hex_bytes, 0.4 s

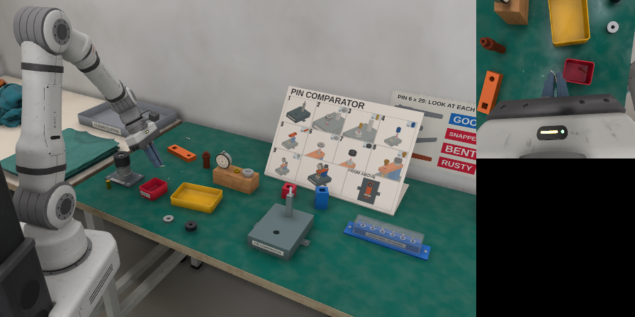R -258 664 1162, 42 89 -16, -37 1 -93, 5. Camera 746, 0 49 87, 100 0 0

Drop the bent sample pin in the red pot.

7FBA7F87B7F48927ECFFF
